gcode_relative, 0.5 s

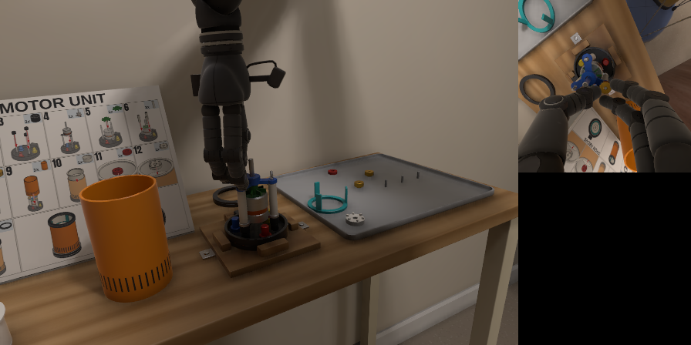R 550 -16 136, 0 -1 -100, -56 83 0, 4, tips 0 -17 175, 15 18 178, -15 1 174. Base. Camera 163 308 307, 68 -66 -32, -71 -70 -7

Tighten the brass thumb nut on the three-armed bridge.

G91 G1 X-1.9 Y1.9 Z0.0 A0.1 B0.2 C22.5 S9.1
M100 (thumb) 0.0 -6.4 0.9
M100 (index) 0.0 7.7 1.1
M100 (middle) 0.0 1.9 -0.9
